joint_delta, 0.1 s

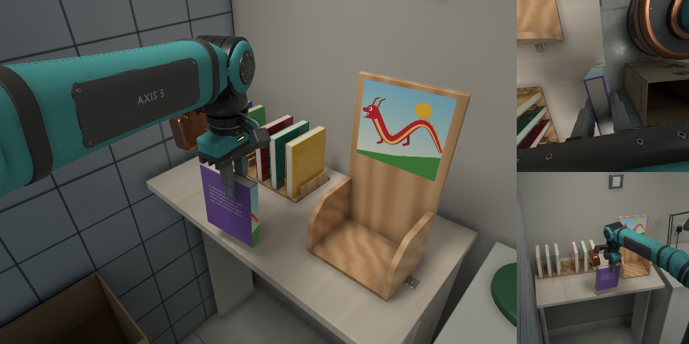R joints 35 -7 105 0 81 -76, 491 -300 974, 0 0 -100, -66 75 0, 22. Base. Camera -32 -271 1350, 82 -11 -55, -18 -98 -6

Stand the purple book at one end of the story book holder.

R590479519501513710478 B500500500
